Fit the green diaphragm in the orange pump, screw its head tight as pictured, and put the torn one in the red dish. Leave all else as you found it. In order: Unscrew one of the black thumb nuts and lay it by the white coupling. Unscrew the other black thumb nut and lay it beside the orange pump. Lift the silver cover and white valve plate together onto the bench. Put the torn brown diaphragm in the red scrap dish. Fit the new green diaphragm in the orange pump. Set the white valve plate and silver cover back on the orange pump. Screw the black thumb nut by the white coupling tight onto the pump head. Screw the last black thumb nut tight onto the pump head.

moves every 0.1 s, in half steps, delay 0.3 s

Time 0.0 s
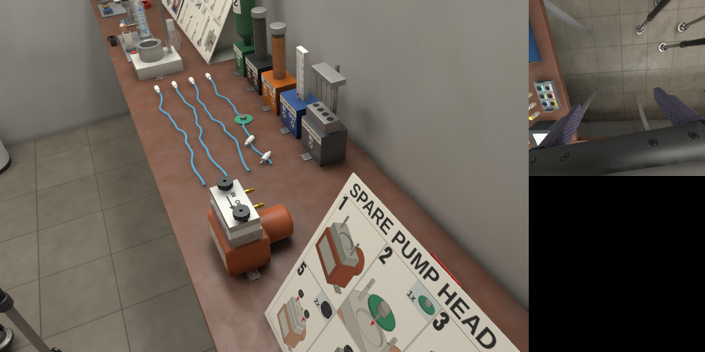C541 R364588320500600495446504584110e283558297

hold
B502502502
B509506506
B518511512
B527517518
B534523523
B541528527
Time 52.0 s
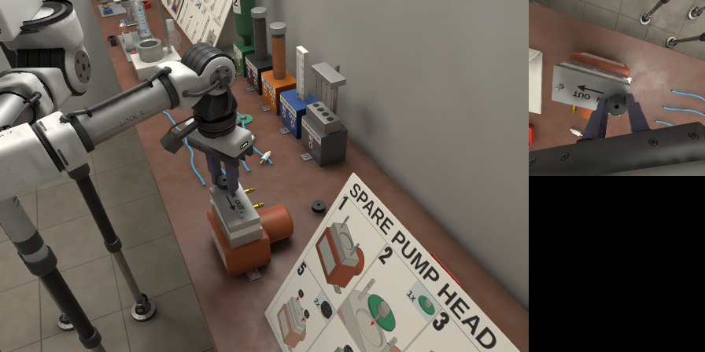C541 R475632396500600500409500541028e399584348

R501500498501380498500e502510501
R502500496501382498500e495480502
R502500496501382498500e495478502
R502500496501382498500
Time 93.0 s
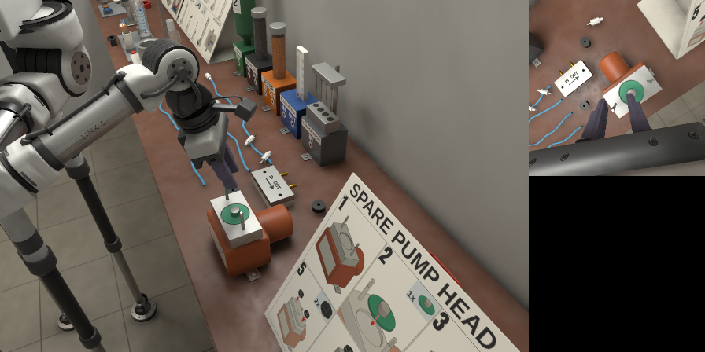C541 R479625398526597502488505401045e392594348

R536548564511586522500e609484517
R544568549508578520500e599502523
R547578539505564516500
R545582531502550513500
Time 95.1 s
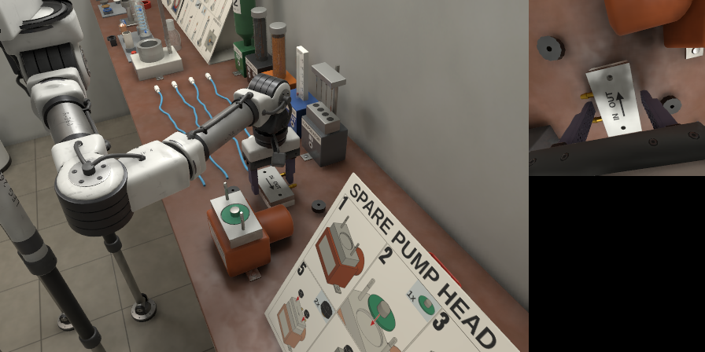C541 R496663425500600500408500461072e436600358

hold
R500500500500500500469
hold
hold
hold
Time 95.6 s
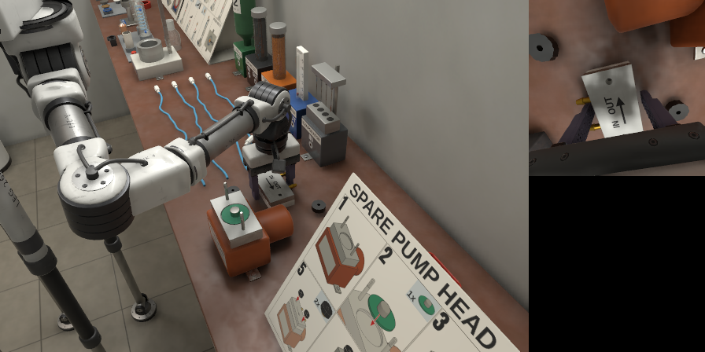C541 R496665425500600500408500461072e436601358

hold
hold
hold
hold
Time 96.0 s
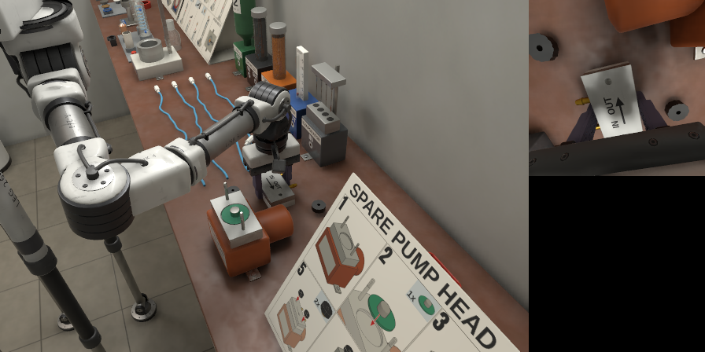C541 R496665425500600500408500461056e436601358

R498480499
R499458497
R498428492
R493404487e490452493
R491394479e483440489
R489394474
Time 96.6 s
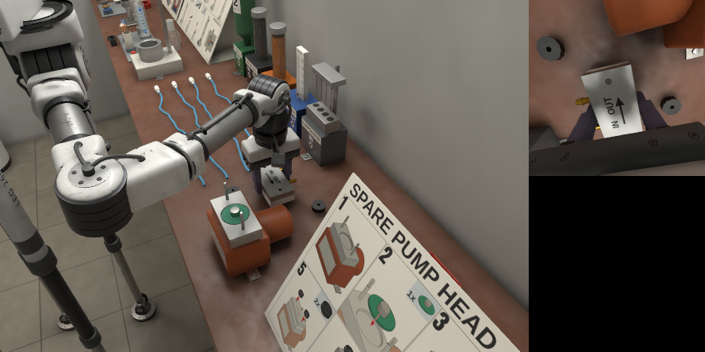C541 R496657425500600500408500461056e436597357

R485398465
R480404453
R469434431e433474478
R461466411e413482476
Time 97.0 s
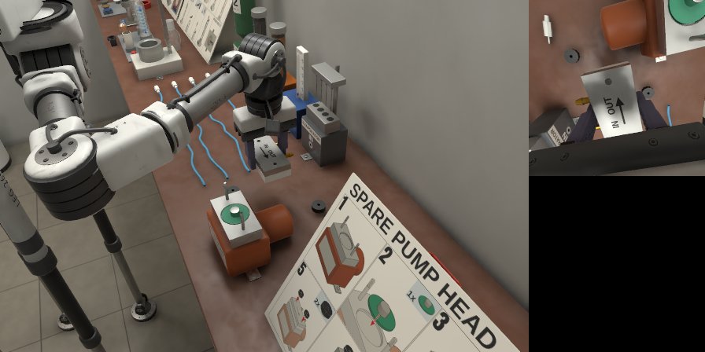C541 R493634419500600500408500461056e430586355

R457482402e394468478
R456486404e399472485
R461494416e417496490
R470506432e438512494
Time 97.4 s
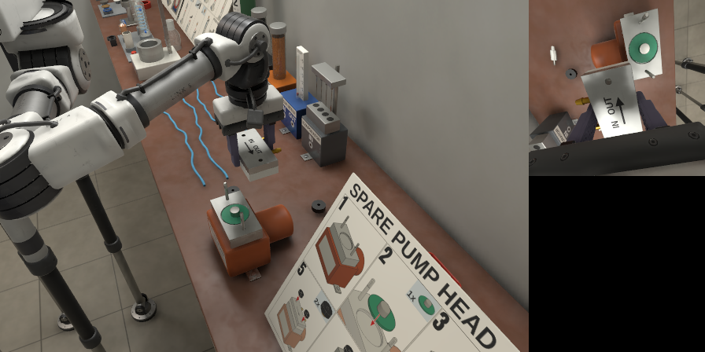C541 R486625401500600501408500461056e412580350

R485516460500498500500e465512497
R494522486e483510498
R499516497498500499500
R500504500
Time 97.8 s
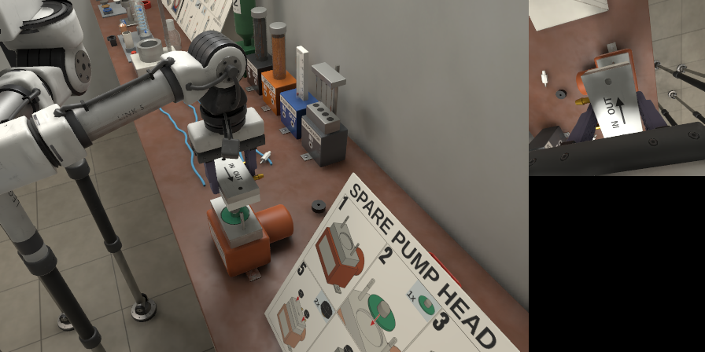C541 R479626386500600501408500460056e398581348

hold
hold
R500498500
R500500500
R500504500
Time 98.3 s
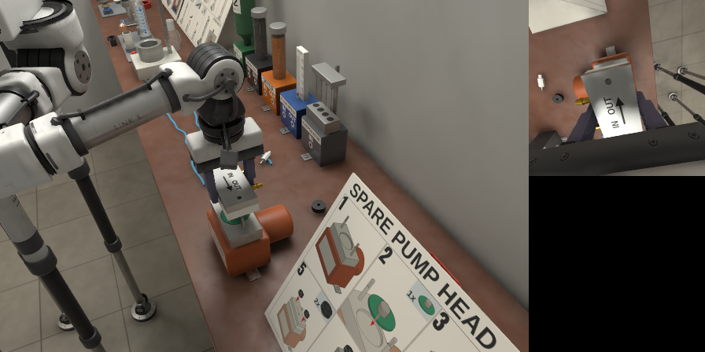C541 R479628386500600500408500460056e398582348

R500506500
R500508500
R499508502
R499508502
R498508499
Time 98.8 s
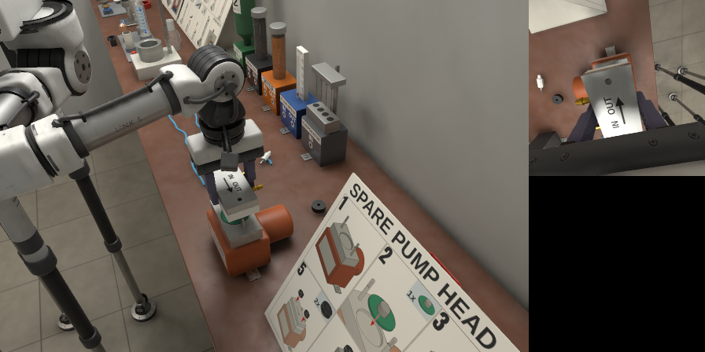C541 R479630386500600500408500460056e398583348

R498508499
R500508500
R500508500
R500506500
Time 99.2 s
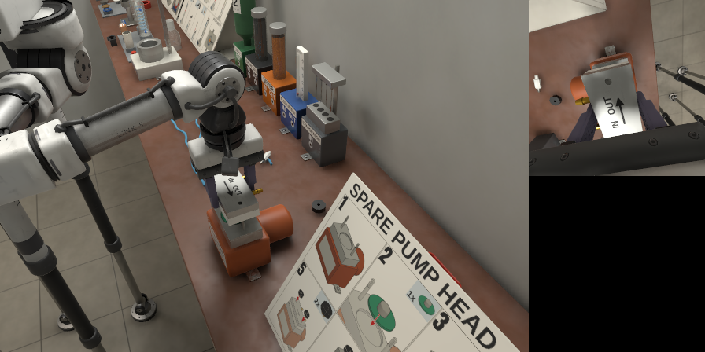C541 R479632386500600500408500460056e397584348

R500506500
R500508500
R500508500
R500508500
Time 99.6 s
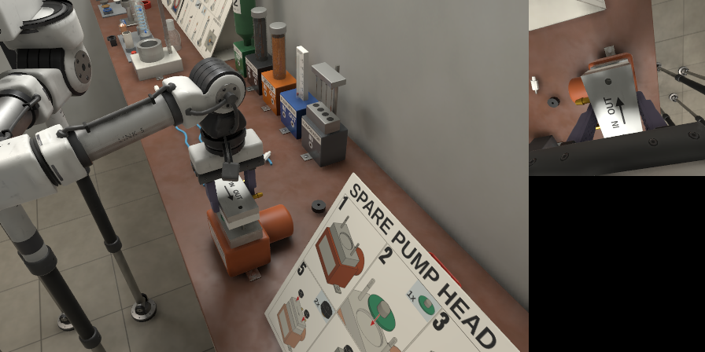C541 R479634386500600500408500460056e397586348

R500508500
R500508500
R500508500
R500506500
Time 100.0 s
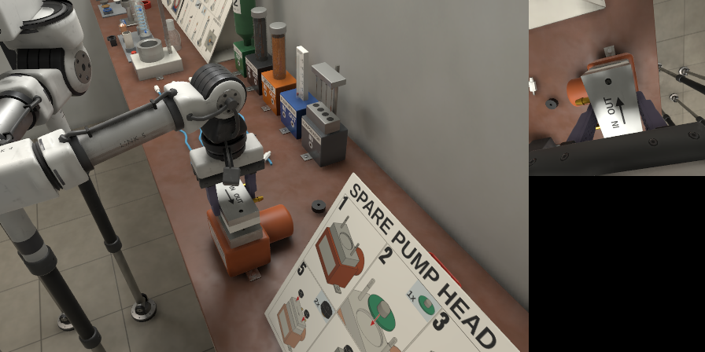C541 R479637386500600500408500460056e397587348

R500506500
R500508500
R500506500
hold
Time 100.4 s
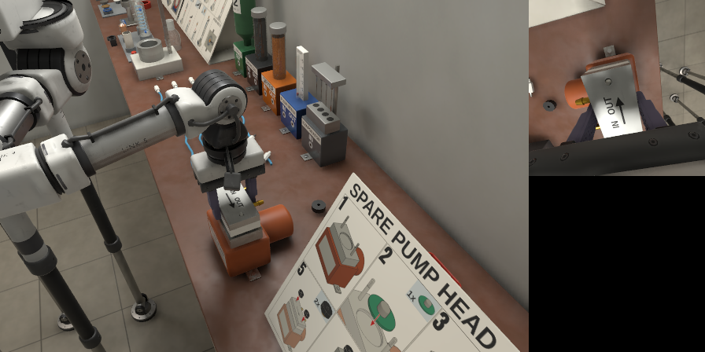C541 R479639386500600500408500460056e397588347

hold
R500502500500500500514
hold
hold
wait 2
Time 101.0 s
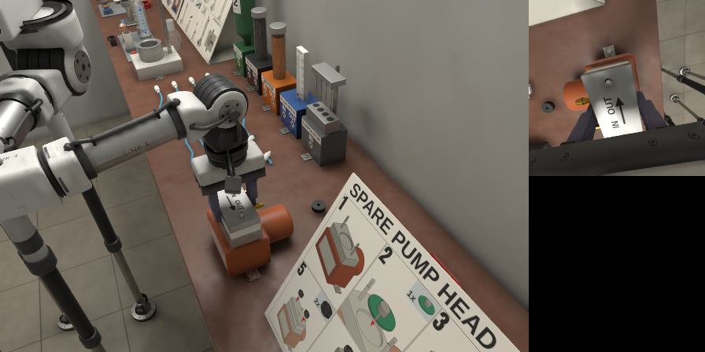C541 R479640386500600500408500460056e398589347

hold
hold
hold
hold
hold
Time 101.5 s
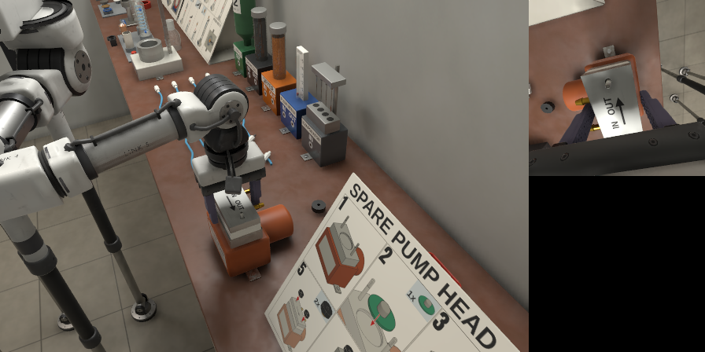C541 R479640386500600500408500460070e398589347

R500480500e500484500
R499460502e504472502
R506438506500496500500e512466502
R521426511500488500472e528462503
R551444527500468500500
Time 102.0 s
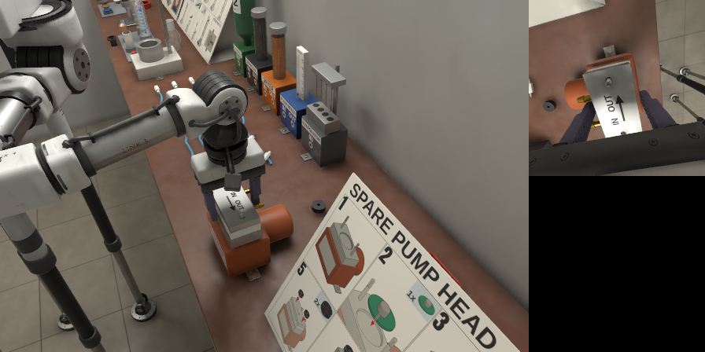C541 R479636386500600500408500460070e398586348

R578480546500446500500
R592500553500434500500e610504518
R589512550500430500500e603508523
R580536545501426498500e587520524
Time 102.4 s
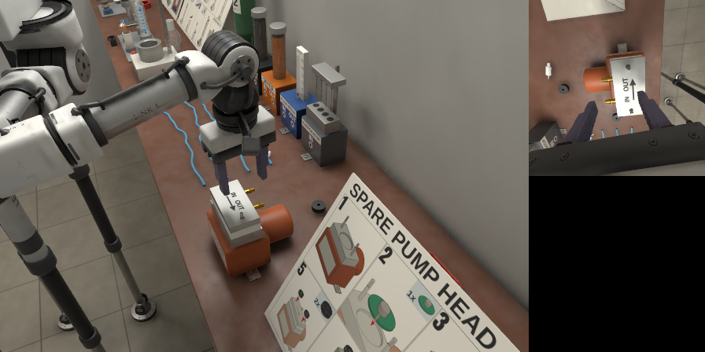C541 R489625392500600500420500440049e411581349

R571562542501424498500e573532525
R563580536501432498500e564540525
R556586532501444498500e552544521
R548584528501454498500
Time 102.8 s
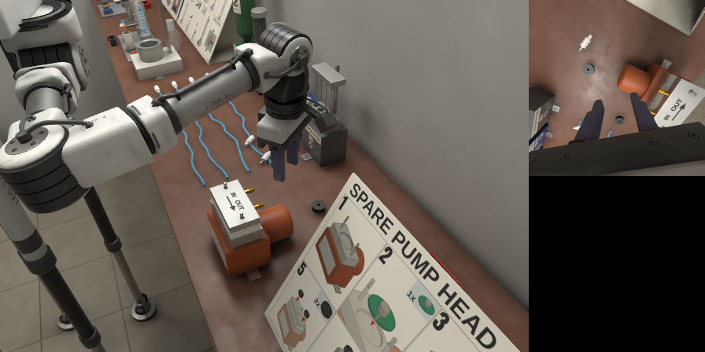C541 R507633402499600500463500407042e431585355

R541582524501462498500
R532564517499472497500
R519544510499482497500
R509520505
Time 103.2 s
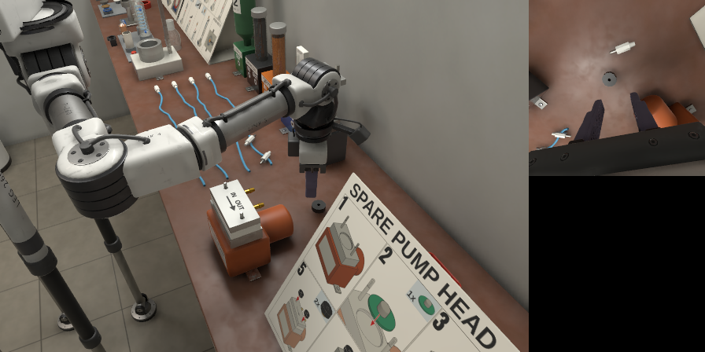C541 R518651409499600501500501400042e442594360

hold
R500500500500500500500
hold
hold
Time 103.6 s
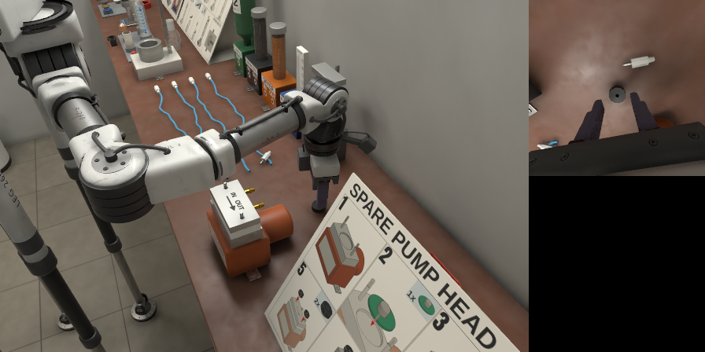C541 R520657410500600500508500400042e444597362

R498510499
R498520499
R499530497e496506498
R501534498
R500530500
R499522502
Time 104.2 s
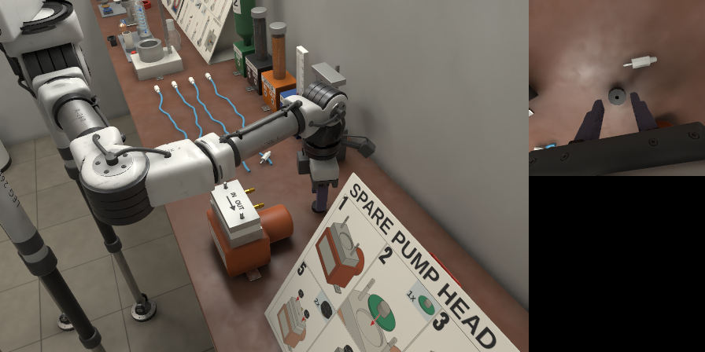C541 R520660410500600500508500400042e444599362

R498512499
hold
hold
R500500500500500500478
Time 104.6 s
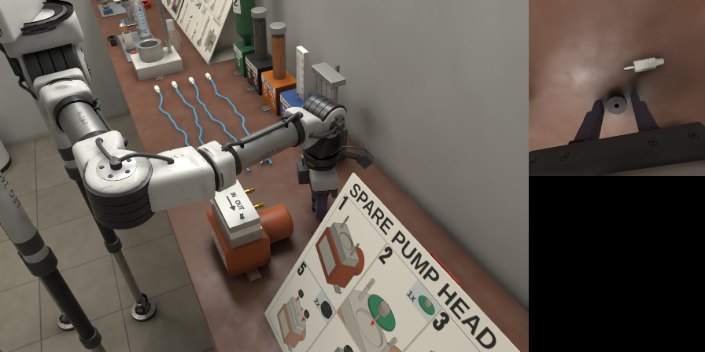C541 R520665410500600500508500400042e444601362

hold
hold
hold
hold
hold
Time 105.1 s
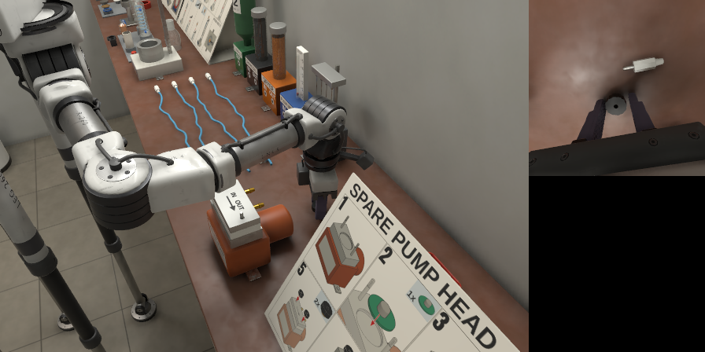C541 R520665410500600500508500400029e444601362

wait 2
R500480500e498486499
R497460496e496470495
R483438484
R470422475500502500500
R462412466
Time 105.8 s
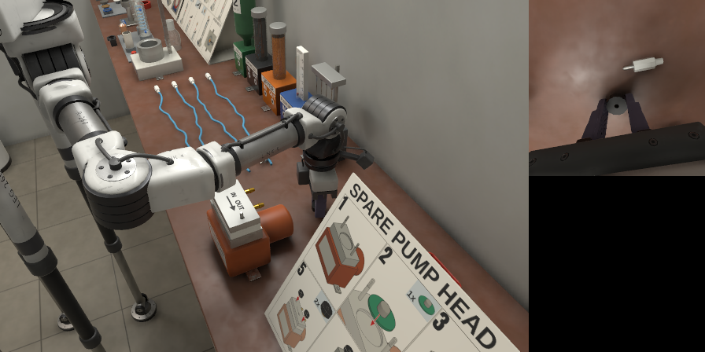C541 R520662410500600500508500400028e443598362

R454412459
R447416454
R445422450e440458477
R441430446e433460478
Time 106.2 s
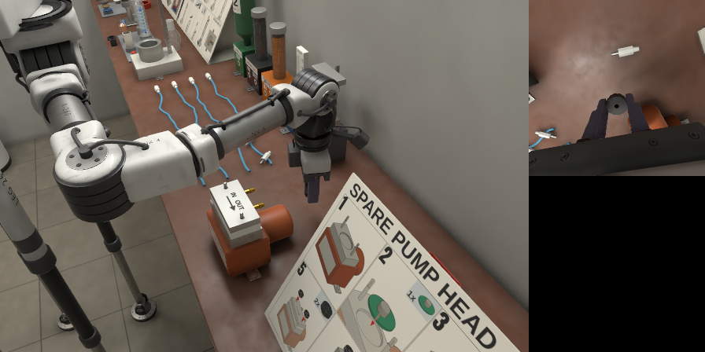C541 R513645404501600500507500400028e434590356

R435440443e421468478
R427458436502502501500
R427476434
R434492440
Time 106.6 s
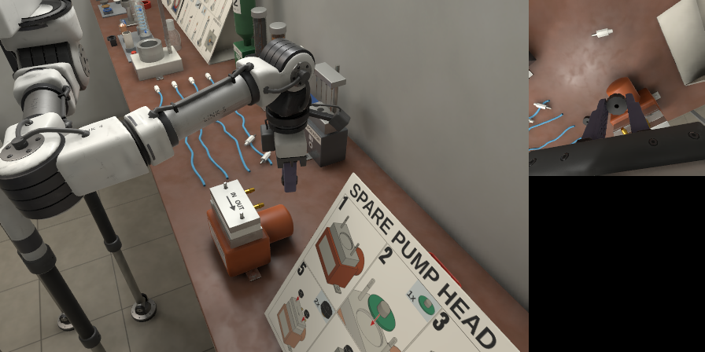C541 R501629392501600500507500400028e418582351

R447508451e433508494
R468520471e456506497
R488526489
R499518497
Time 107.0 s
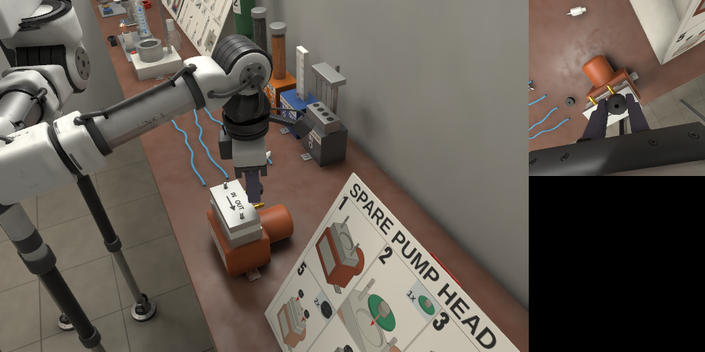C541 R486625379500600501506501400028e401583348

hold
hold
hold
R499502502
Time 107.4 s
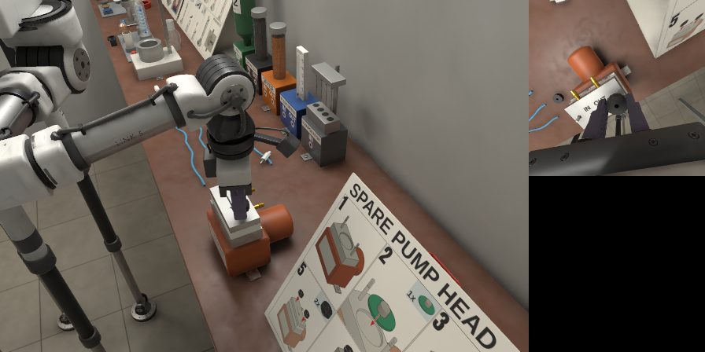C541 R483629376500600501506501400028e398585348

R499504502
R500506500
R500508500
R500510500
R500510500
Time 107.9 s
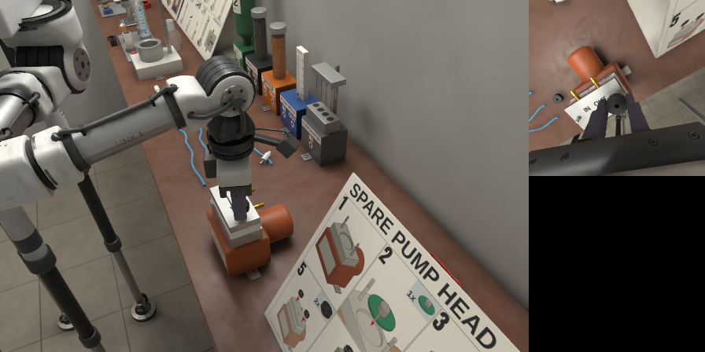C541 R483629376500600501506501400028e398585348

R500508500
R500508500
R500506500
hold
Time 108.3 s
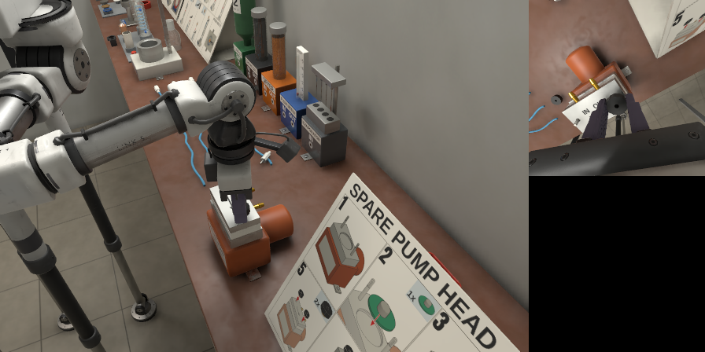C541 R483631376500600501506501400028e398586348

hold
R500504500500518500500
R500504500500540500500
R500504500500562500500e497492501
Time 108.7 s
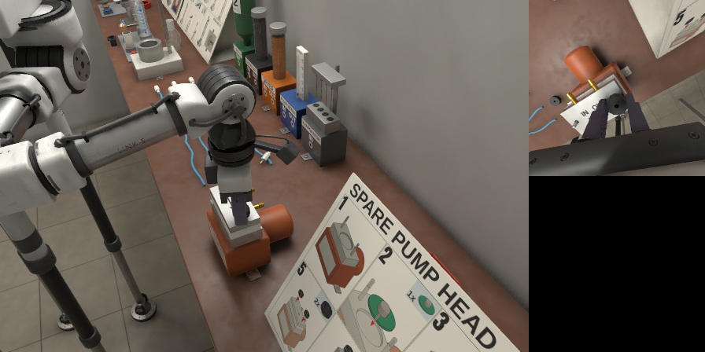C541 R483632376500600500506500400028e398587348

R500504500499582502500
R500504500499600502500
R500504500499614502500e502486501
R500504500499620502500
